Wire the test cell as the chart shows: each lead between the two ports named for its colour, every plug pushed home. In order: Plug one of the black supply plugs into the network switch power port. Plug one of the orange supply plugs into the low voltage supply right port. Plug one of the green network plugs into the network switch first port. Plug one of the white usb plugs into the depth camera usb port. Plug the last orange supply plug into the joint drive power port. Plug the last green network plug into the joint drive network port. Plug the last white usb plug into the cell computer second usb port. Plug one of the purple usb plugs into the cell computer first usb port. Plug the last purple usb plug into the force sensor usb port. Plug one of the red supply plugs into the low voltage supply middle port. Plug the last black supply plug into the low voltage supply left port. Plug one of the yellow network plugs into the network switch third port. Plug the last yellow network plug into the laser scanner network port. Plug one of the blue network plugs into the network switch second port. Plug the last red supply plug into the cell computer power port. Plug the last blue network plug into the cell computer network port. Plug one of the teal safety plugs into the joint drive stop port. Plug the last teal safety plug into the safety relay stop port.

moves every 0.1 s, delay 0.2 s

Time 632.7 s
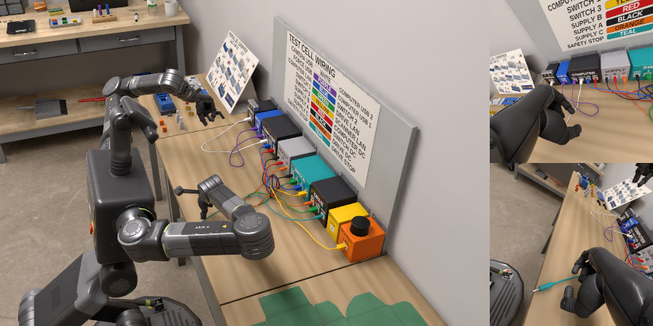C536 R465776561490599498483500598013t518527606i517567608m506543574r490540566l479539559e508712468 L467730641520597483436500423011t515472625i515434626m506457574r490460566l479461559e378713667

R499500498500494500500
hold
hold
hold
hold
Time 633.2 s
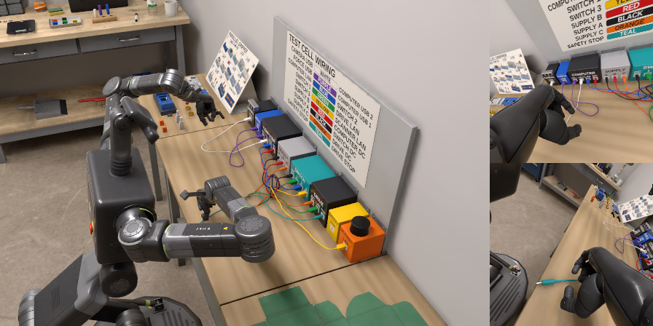C536 R464777560490599497469499595013t518527606i517567608m506543574r490540566l479539559e508714468 L467730641520597483436500423011t515472625i515434626m506457574r490460566l479461559e378713667

hold
R501499498
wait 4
R497504498500499500500
R494510496
R489518495500498500500
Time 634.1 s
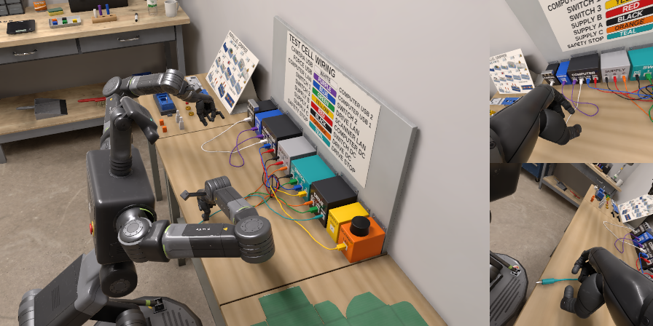C536 R465777560490599497469499595013t518527606i517567608m506543574r490540566l479539559e508714468 L467730641520597483436500423011t515472625i515434626m506457574r490460566l479461559e378713667

R487522494500497500500
R488523495e503510507
R491519496500499500500
R494516497
R496513497
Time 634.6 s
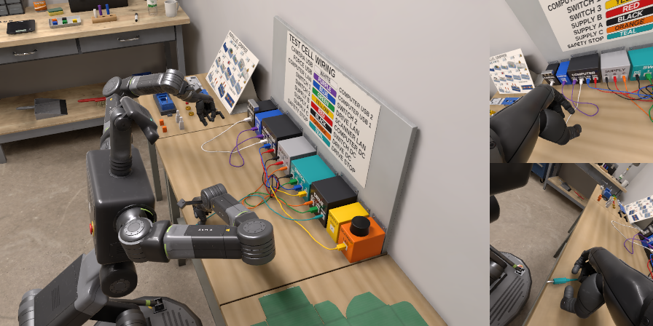C536 R460786558490599496466500594013t518527606i517567608m506543574r490540566l479539559e509719471 L467730641520597483436500423011t515472625i515434626m506457574r490460566l479461559e378713667

R498509497
R498505498
R499502499
hold
hold
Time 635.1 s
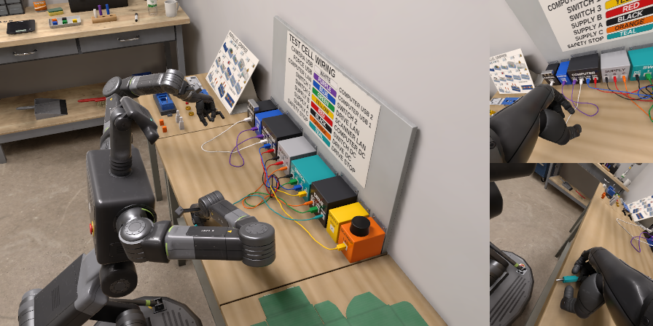C536 R458791557490599497466500594013t518527606i517567608m506543574r490540566l479539559e510722471 L467730641520597483436500423011t515472625i515434626m506457574r490460566l479461559e378713667

Rt500505500i500495500
hold
hold
Ri500495500
hold
Rt500502500i500496500
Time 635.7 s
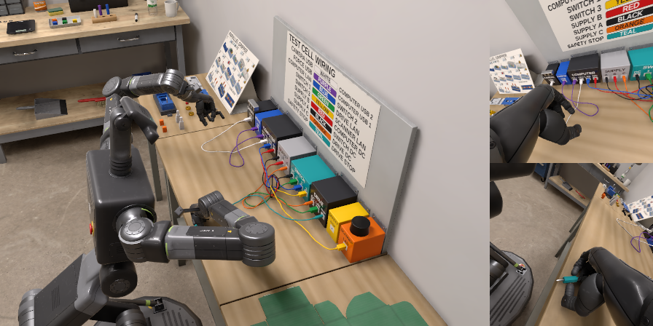C536 R458791557490599497466500594006t517531606i518562607m506543574r490540566l479539559e510722471 L467730641520597483436500423011t515472625i515434626m506457574r490460566l479461559e378713667

Rt500503500i500496500
Ri500496500
Rt500499500i500500501
Rt501507496i501493496m500500499r500500499l500500499
Rt502515491i503486491m500500497r500500497l501500497
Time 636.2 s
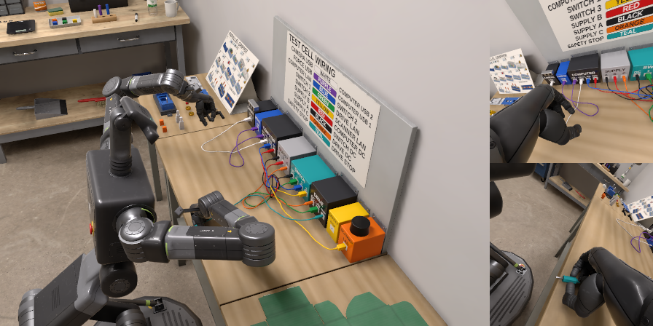C536 R458791557490599497466500594002t517534606i518558608m506543574r490540566l479539559e510722471 L467730641520597483436500423011t515472625i515434626m506457574r490460566l479461559e378713667

Rt503521488i504482487
Ri504483489m500500497r500500497l501501497
R500497499t503519490i504482489m500500497r500500497l501500497
R500493499m500500497
R500488499i504481487m500500497r500500497l500500498
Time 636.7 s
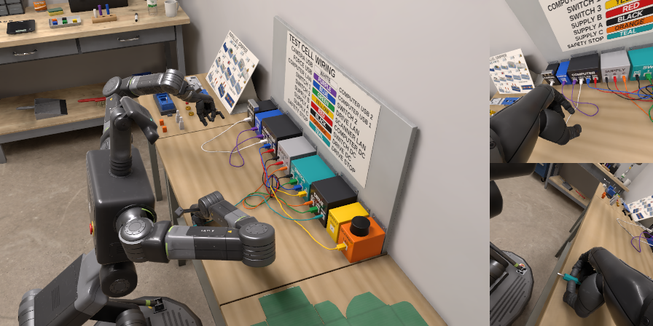C536 R458792557490599497466500594000t518537604i519556606m507543570r490540562l479539556e510722471 L467730641520597483436500423011t515472625i515434626m506457574r490460566l479461559e378713667

R499482499t502519489m500500497r500500497l500500498
R499476499
R499475499m500500497r499501498l500501498e497482497
R499478499
R500486498
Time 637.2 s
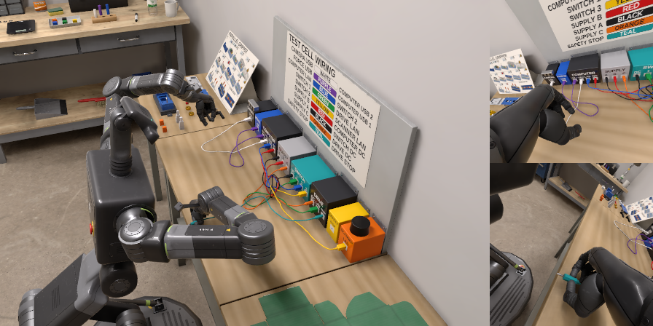C536 R458784557490599497466500594000t518537605i519556607m507543566r491540558l479539553e509717470 L467730641520597483436500423011t515472625i515434626m506457574r490460566l479461559e378713667

R500493499m500501499r500501499l500501499
hold
hold
Rm500501499r500502499l500501500
R500499498
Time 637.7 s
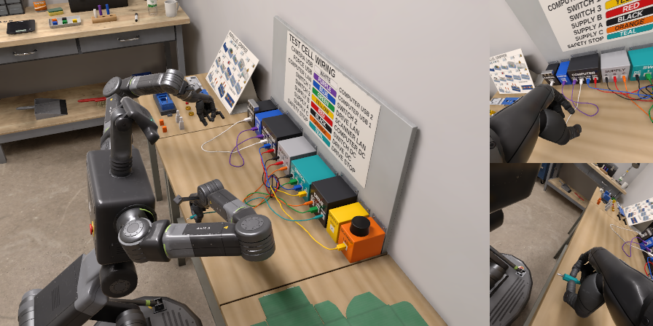C536 R458779557490599497466500594000t518537605i519556607m507544563r490541557l478541551e508714469 L467730641520597483436500423011t515472625i515434626m506457574r490460566l479461559e378713667

R503495497500503500500
R508490497500508500500
R514484496500514500500
R518479495500518501500
R520476494500520501500
R521476494500521500500e490484480
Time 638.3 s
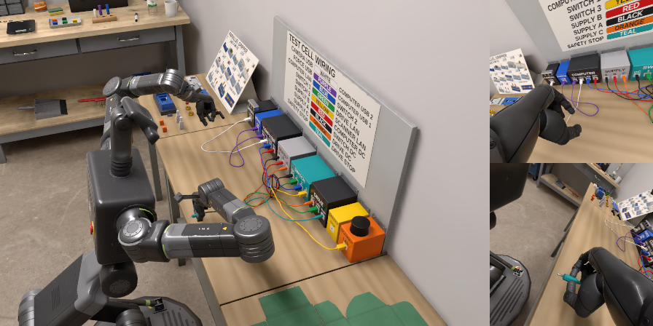C536 R462775556489599498478500598000t518537605i519556607m507545562r490543556l478542551e506711464 L467730641520597483436500423011t515472625i515434626m506457574r490460566l479461559e378713667

R521478494500521500500e489482482
R521480493500521501500
R520487493500521501500
R520492493500521500500
R519496493500521500500
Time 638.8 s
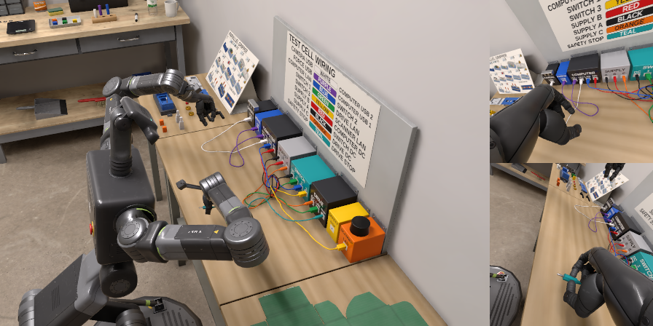C536 R473765554487599502514500599000t518537605i519556607m507545562r490543556l478542551e501705455 L467730641520597483436500423011t515472625i515434626m506457574r490460566l479461559e378713667

R519498493500521501500
R519498494500521501500
R520498494500521500500
R519498494500521500500e498495498
R519499493501521500500e497494498
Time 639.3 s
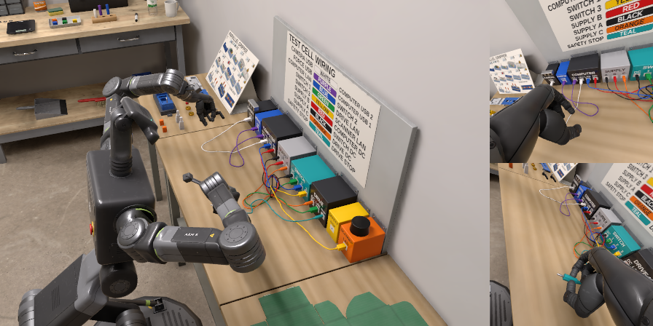C536 R482764551487599506548501588000t518537605i519556607m507545562r490543556l478542551e500704451 L467730641520597483436500423011t515472625i515434626m506457574r490460566l479461559e378713667

R519499493501521500500
R519499493500521500500
R519498493500521500500
R519498493500521500500
R519498493501522500500
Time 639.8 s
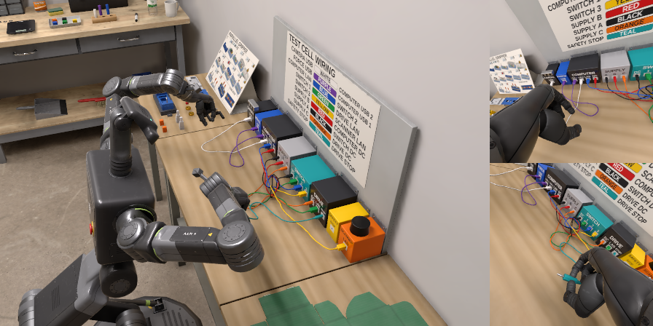C536 R492763549490599511576501565000t517537605i519556607m507545562r490543556l478542551e499702451 L467730641520597483436500423011t515472625i515434626m506457574r490460566l479461559e378713667

R518498494501521500500
R518499493501521500500
R519499493500521500500e501493509
R519499493500521500500
R519498494500522500500
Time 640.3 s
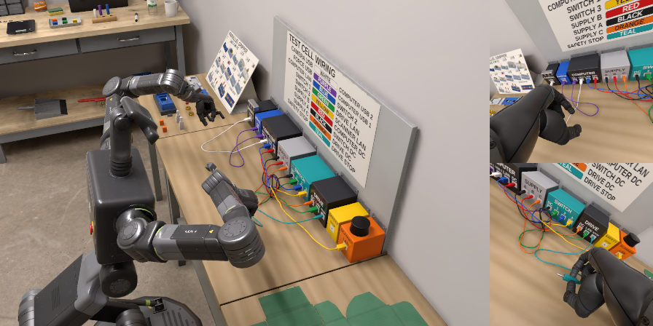C536 R502763546494599516594500534000t517537605i519556607m507545562r490543556l478542551e500701454 L467730641520597483436500423011t515472625i515434626m506457574r490460566l479461559e378713667

R519498494501522500500
R518498494501521500500
R518498493501521500500
R518498493501521500500
R518499493500521500500
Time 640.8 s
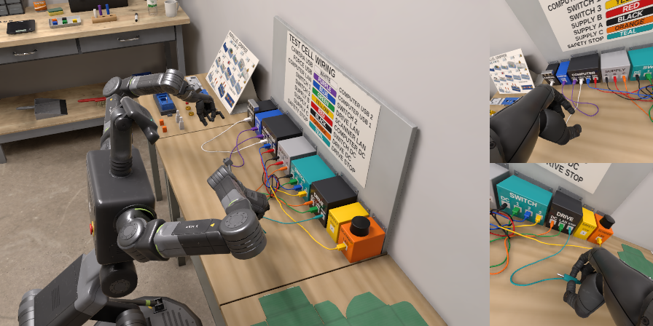C536 R512762543499598518600501497000t517537605i519556607m507545562r490543556l478542551e501699459 L467730641520597483436500423011t515472625i515434626m506457574r490460566l479461559e378713667

R519499494500521499500t503519490i504481486
R519499494500521499500e503497514
R519498494501521499500e502496513
R518498493501521500500e502498514
R518498493501521500500e502498512
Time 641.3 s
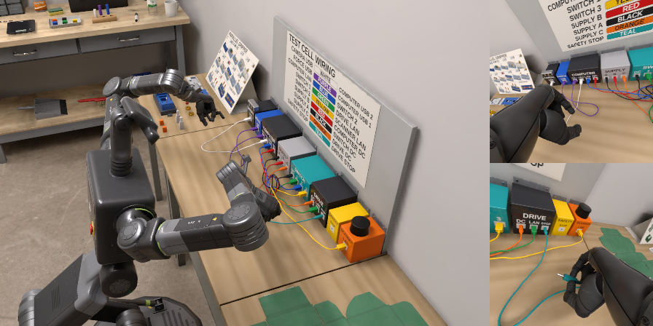C536 R522762541506598518593501462000t518537605i519556607m507545562r490543556l478542551e502698466 L467730641520597483436500423011t515472625i515434626m506457574r490460566l479461559e378713667

R518499494501521499500
R519498494501522499500
R519502494500521499500
R521505495500521499500
R524512496500521499500
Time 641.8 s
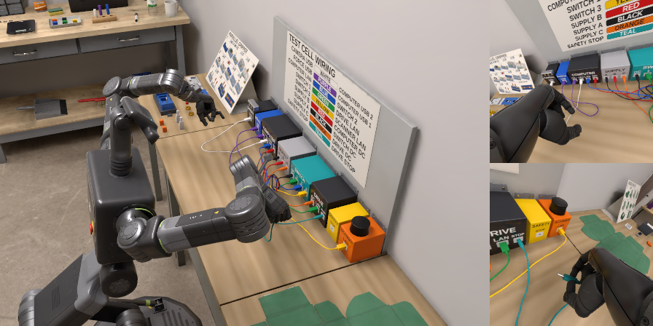C536 R531762538513598516573502431000t518537605i519556607m507545562r490543556l478542551e504698472 L467730641520597483436500423011t515472625i515434626m506457574r490460566l479461559e378713667

R526517497501521499500
R528520497501521499500
R528520497501521499500
R527520498500520499500
R527519499500518499500
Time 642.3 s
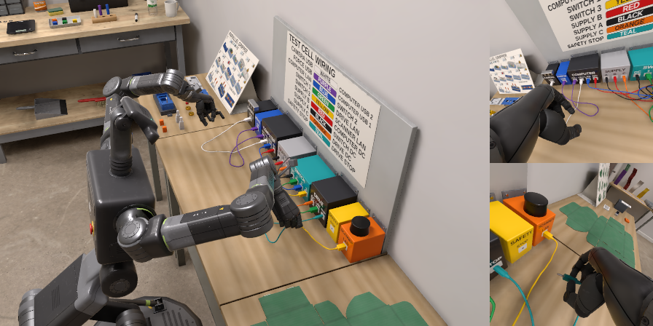C536 R544769537519598511544501410000t518537605i519556607m507545562r490543556l478542551e507705482 L467730641520597483436500423011t515472625i515434626m506457574r490460566l479461559e378713667

R527517502501512499500
R527514505501507499500
R526513507
R525511508
R521509507
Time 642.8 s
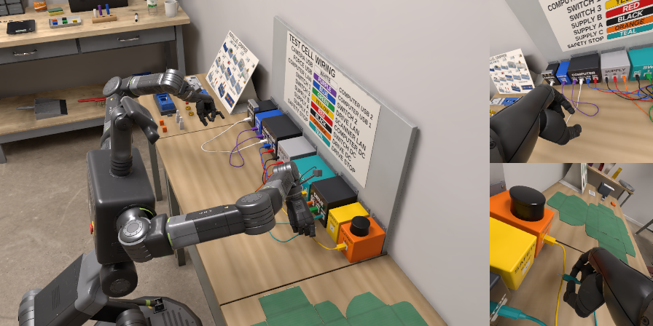C536 R558779538521598506522502403000t518537605i519556607m507545562r490543556l478542551e509714493 L467730641520597483436500423011t515472625i515434626m506457574r490460566l479461559e378713667

R515506505
R507502502
hold
hold
hold
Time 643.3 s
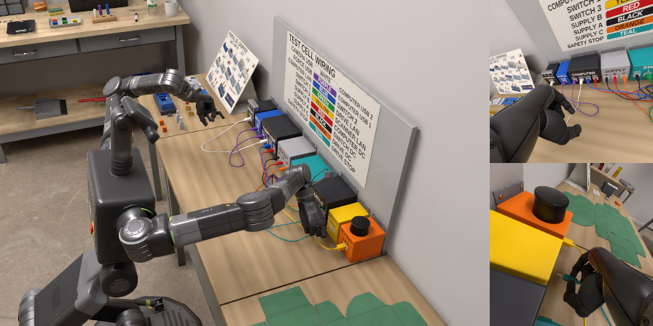C536 R566782541521597506522501403000t518537605i519556607m507545562r490543556l478542551e509718498 L467730641520597483436500423011t515472625i515434626m506457574r490460566l479461559e378713667

hold
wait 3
R500496500
R501495500500500501500
R504494501499500503500
R507496502498500505500
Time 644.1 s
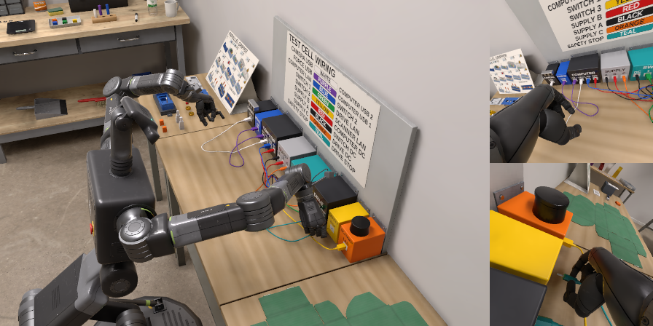C536 R566782541522597507522502403000t518537605i519556607m507545562r490543556l478542551e509717499 L467730641520597483436500423011t515472625i515434626m506457574r490460566l479461559e378713667

R507499502498501506500
R506502502498501505500t504518490i505481485
R503504500
R501504499
hold
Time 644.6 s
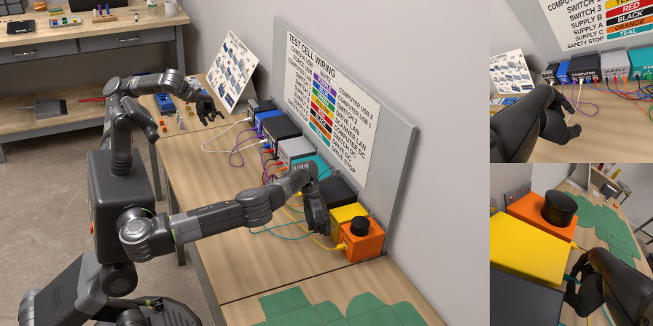C536 R569782542514599503521500402000t518537605i519556607m507545562r490543556l478542551e507720506 L467730641520597483436500423011t515472625i515434626m506457574r490460566l479461559e378713667

hold
hold
hold
R500499499
R498499498
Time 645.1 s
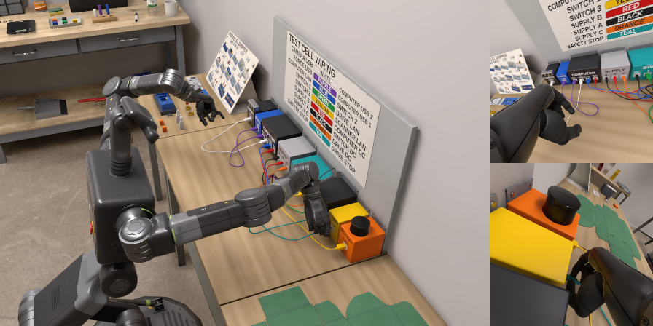C536 R569782542514599503521500402000t518537605i519556607m507545562r490543556l478542551e507721506 L467730641520597483436500423011t515472625i515434626m506457574r490460566l479461559e378713667

R495499497501500498500
R492498495502500496500
R492498495502500494500
R493498496502500495500
R496499498502500497500
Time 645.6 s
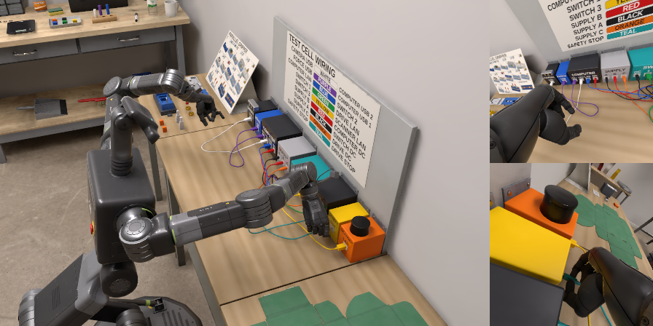C536 R567782542517598505522501402000t519537605i519556607m507545562r490543556l478542551e508719501 L467730641520597483436500423011t515472625i515434626m506457574r490460566l479461559e378713667

hold
R500499499
hold
hold
R500499499499498501500
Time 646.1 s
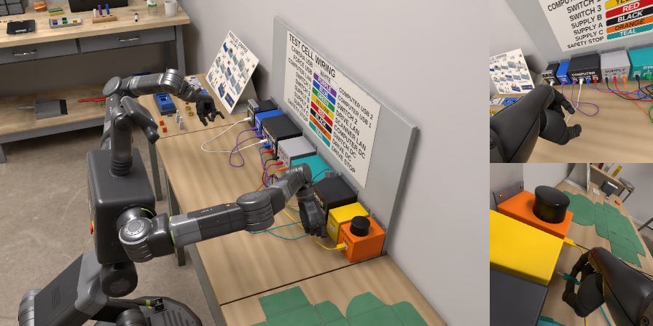C536 R566782541521598507522502402000t519537605i519556607m507545562r490543556l478542551e509718499 L467730641520597483436500423011t515472625i515434626m506457574r490460566l479461559e378713667

R502500499498496503500
R505501500497494505500
R507501500497493506500
R507500500
R505500501
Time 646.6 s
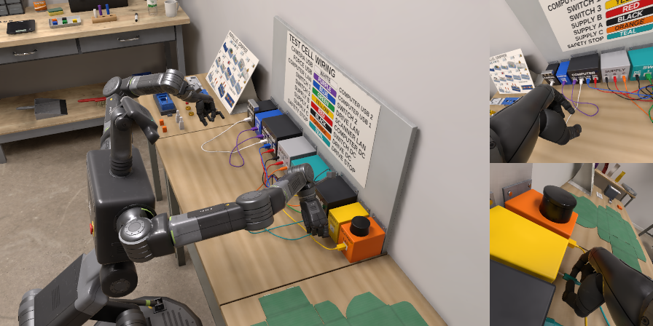C536 R568783541515599504528500404000t519537605i519556607m507545562r490543556l478542551e508719501 L467730641520597483436500423011t515472625i515434626m506457574r490460566l479461559e378713667

R503499501500499500500
R502499500
hold
hold
hold
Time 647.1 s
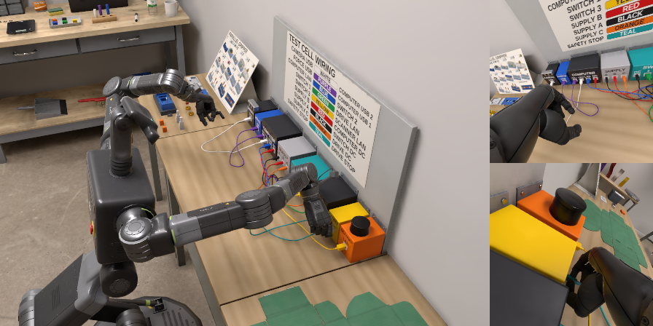C536 R569783542513599504531500405000t519537605i519556607m507545562r490543556l478542551e508720503 L467730641520597483436500423011t515472625i515434626m506457574r490460566l479461559e378713667

R502499500500501500500
R503499500500503500500
R506499501500504500500
R508499502500504500500
R509499502
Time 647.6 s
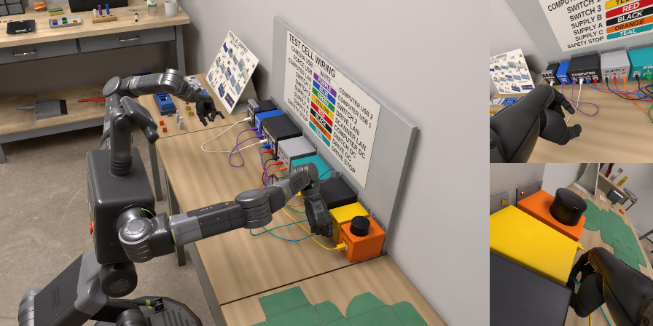C536 R570783542514599504528500404000t519537605i519556607m507545562r490543556l478542551e508721505 L467730641520597483436500423011t515472625i515434626m506457574r490460566l479461559e378713667

R508499502
R508499501501501499500
R507499501
R506500500
hold
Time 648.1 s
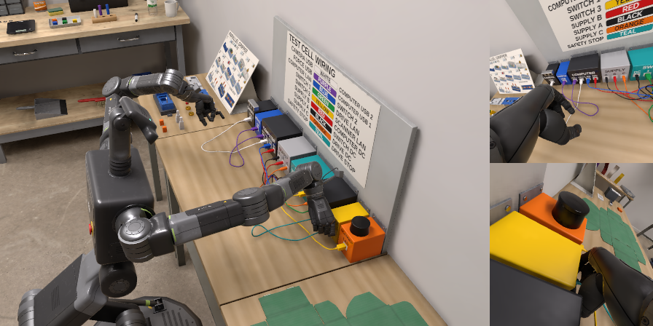C536 R573783543514599503525500403000t516537605i519556607m507545562r490543556l478542551e506723510 L467730641520597483436500423011t515472625i515434626m506457574r490460566l479461559e378713667

hold
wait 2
R503499499
hold
R502499500
R501499500t504513494i504484489
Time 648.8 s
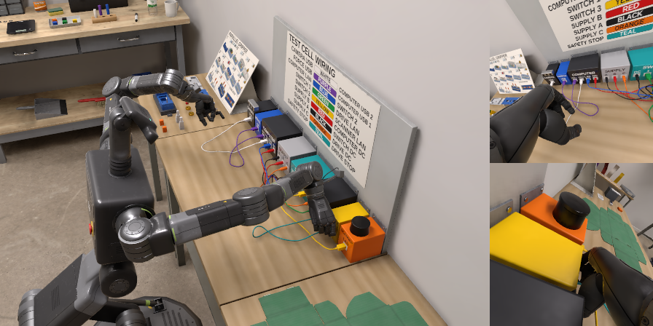C536 R573783543514599504525500403000t516537605i519556607m507545562r490543556l478542551e507723510 L467730641520597483436500423011t515472625i515434626m506457574r490460566l479461559e378713667

Rt501505498i501494497
Rt500499500i500500501
Rt500499500i500501500
Rt501498500i500501500
Rt501498501i500501499
